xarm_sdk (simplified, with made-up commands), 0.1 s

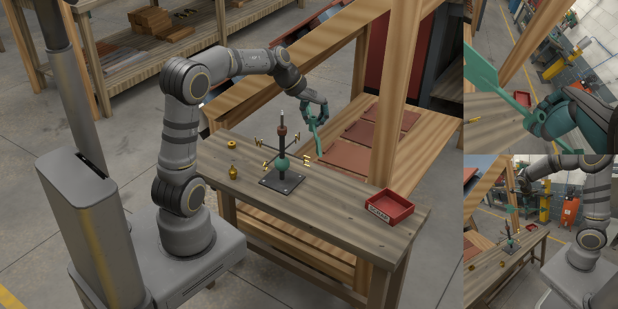R 509 -28 1067, 0 1 -100, 66 -75 -1, 14, tips 13 24 104, 18 50 106, 3 50 105. Base. Camera -363 -721 1758, 51 63 -58, 74 -67 -6
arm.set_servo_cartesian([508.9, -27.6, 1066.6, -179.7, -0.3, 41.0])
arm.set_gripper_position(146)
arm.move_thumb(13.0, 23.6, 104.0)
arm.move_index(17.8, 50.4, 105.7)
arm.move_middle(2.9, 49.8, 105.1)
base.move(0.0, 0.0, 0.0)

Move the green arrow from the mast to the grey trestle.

arm.set_servo_cartesian([497.3, -75.1, 1052.9, -179.9, 0.2, 22.9])
arm.set_gripper_position(6)
arm.move_thumb(14.9, 38.2, 99.7)
arm.move_index(17.6, 39.3, 101.7)
arm.move_middle(3.4, 44.9, 103.1)
